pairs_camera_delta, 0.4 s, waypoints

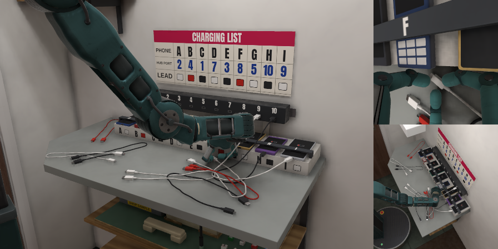R 90 107 1144, -16 67 73, 34 73 -60, 21, tips 0 -19 136, 17 10 137, -16 9 137. Base. Camera 491, -3 -94 -33

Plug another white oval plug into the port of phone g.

position x=+2 y=+9 z=+4 rotation rx=+0.0 ry=+0.3 rz=+0.1 grip=+1 thumb thumb_x=+0 thumb_y=+1 thumb_z=+0 index index_x=-1 index_y=-1 index_z=+0 middle middle_x=+0 middle_y=+0 middle_z=-1 | base forward=+0 left=+0 turn_left=+0.0
